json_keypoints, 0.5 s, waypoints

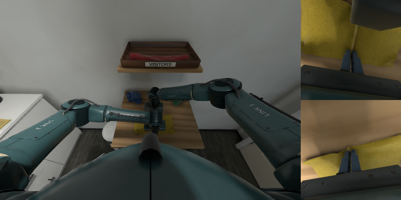R 481 -20 14, -3 0 -100, 0 -100 0, 4. L 383 -23 16, 22 0 -98, 1 -100 0, 5. Base. Head 0 48. Camera 107 0 597, 67 0 -74, 0 -100 0
{"right": {"points": [484.9, -20.0, 133.6, 481.3, -7.7, 13.7, 481.2, -32.2, 13.7]}, "left": {"points": [357.2, -22.6, 132.8, 383.5, -35.4, 15.7, 383.3, -10.0, 15.6]}, "base": [0.0, 0.0, 0.000], "head": [0.001, 0.838]}

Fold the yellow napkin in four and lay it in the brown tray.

{"right": {"points": [485.1, -20.7, 131.6, 481.1, -9.4, 11.7, 481.0, -31.8, 11.7]}, "left": {"points": [357.7, -22.2, 130.8, 383.6, -33.0, 13.6, 383.5, -11.6, 13.6]}, "base": [-0.2, -0.2, 0.000], "head": [0.003, 0.836]}
